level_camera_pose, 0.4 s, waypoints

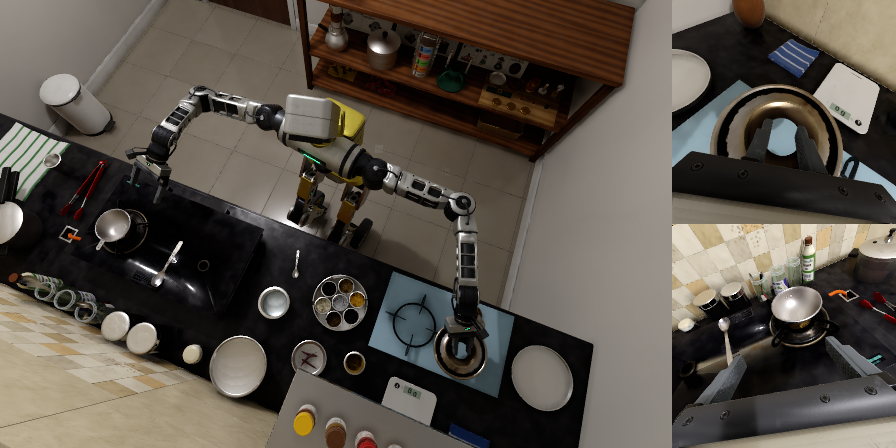R -673 1076 501, -48 59 -65, -80 0 60, 110. L 397 1182 -23, 5 67 -74, -100 0 -7, 33. Base. Camera 1309, -1 94 33, 100 1 0
R332769375452559435420500560110 L599795244505567426400500493033 B500500500

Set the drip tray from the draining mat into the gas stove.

L574793251491567426401500512035
